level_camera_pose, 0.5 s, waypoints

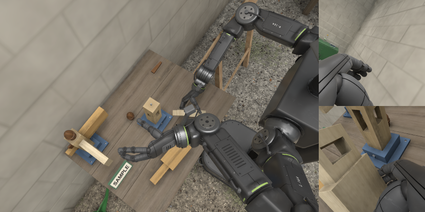R 93 1023 359, 13 54 -83, -87 47 16, 78, tips 4 -9 103, 17 82 104, -1 82 110, -16 80 103, -25 96 80. L -106 568 138, -92 14 37, 40 25 88, 81, tips 13 10 103, 18 -89 104, 3 -90 105, -11 -90 102, -24 -88 86. Base. Camera 1147, -5 93 36, 100 6 0
R523756340513554417413547516078t500500500i500500500m500500500r500500500l500500500 L473642284408514537540525588081t500500500i500500500m500500500r500500500l500500500 B500500500

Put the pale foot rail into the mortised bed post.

R520753324497521402449584519063t500532503i501487501m501492500r500486500l502500500
